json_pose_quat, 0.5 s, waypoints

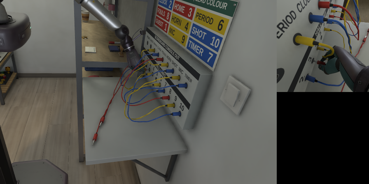R 696 177 148, 57 28 -77, 0 -94 -34, 1, tips 15 35 124, 16 58 126, 6 44 65, -10 41 57, -22 41 52. Base. Camera 350 -807 607, 28 81 -51, 96 -25 13
{"arm": {"position": [0.696, 0.177, 0.148], "rotation": [0.167, -0.939, 0.053, -0.296], "gripper": 0.001, "thumb": [0.015, 0.035, 0.124], "index": [0.016, 0.058, 0.126], "middle": [0.006, 0.044, 0.065], "ring": [-0.010, 0.041, 0.057], "little": [-0.022, 0.041, 0.052]}, "base": [0.000, 0.000, 0.000]}

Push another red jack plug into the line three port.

{"arm": {"position": [0.703, 0.177, 0.149], "rotation": [0.167, -0.939, 0.052, -0.296], "gripper": 0.000, "thumb": [0.019, 0.068, 0.108], "index": [0.023, 0.024, 0.108], "middle": [0.006, 0.045, 0.062], "little": [-0.021, 0.042, 0.051]}}
